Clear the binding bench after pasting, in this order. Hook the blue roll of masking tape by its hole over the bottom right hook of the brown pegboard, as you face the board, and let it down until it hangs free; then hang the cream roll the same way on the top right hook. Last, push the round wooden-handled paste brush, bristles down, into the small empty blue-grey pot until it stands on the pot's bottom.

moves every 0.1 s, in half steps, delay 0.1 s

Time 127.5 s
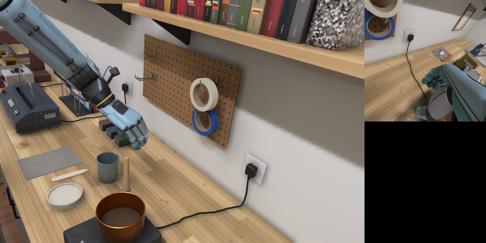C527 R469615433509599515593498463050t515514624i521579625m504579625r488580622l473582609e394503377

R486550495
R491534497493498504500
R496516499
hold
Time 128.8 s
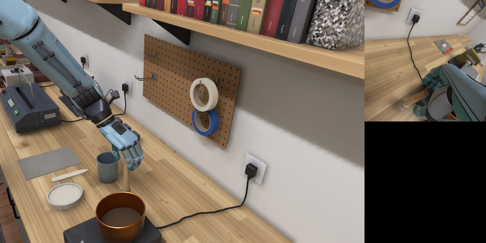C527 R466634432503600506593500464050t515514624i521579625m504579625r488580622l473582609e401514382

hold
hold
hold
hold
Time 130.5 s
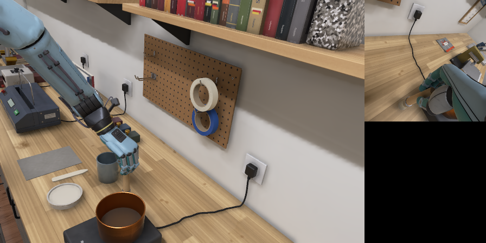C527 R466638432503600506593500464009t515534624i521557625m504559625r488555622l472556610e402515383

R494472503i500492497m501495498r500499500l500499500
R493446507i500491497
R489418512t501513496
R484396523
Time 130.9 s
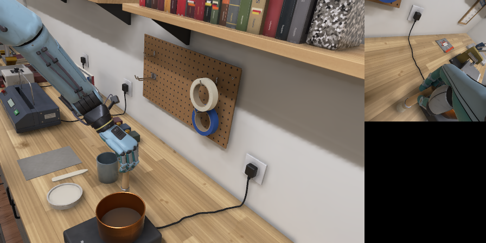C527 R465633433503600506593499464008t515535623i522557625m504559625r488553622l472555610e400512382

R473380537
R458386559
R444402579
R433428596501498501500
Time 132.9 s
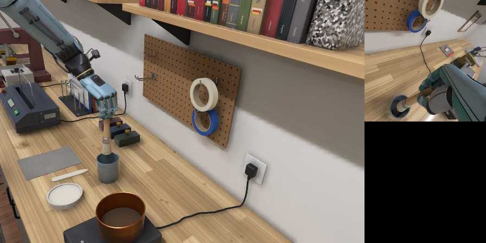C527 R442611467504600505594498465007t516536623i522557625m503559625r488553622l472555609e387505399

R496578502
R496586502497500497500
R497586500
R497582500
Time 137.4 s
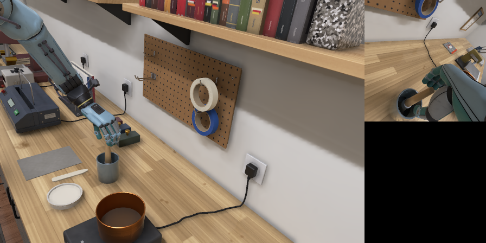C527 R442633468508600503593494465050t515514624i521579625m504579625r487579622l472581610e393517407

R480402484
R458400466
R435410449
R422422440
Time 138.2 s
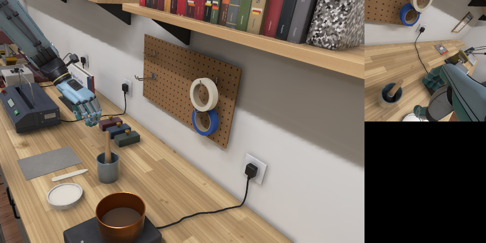C527 R428610456508600503593494465050t515514624i521579625m504579625r487580622l472581610e381496393

hold
hold
R499498499
hold
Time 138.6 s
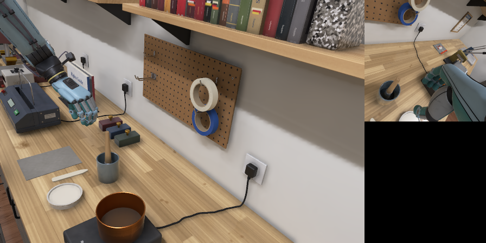C527 R427609455508600503593494465050t515514624i521579625m504579625r487580622l472581610e381496392

hold
hold
hold
hold
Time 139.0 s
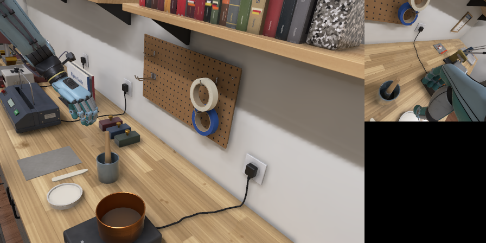C527 R427609455508600503593494465050t515514624i521579625m504579625r487580622l472581610e381495392

hold
hold
hold
hold
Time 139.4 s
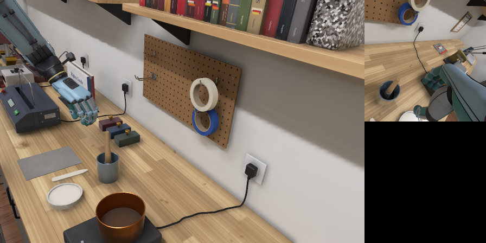C527 R427609455508600503593494465050t515514624i521579625m504579625r487580622l472581610e381495392

done
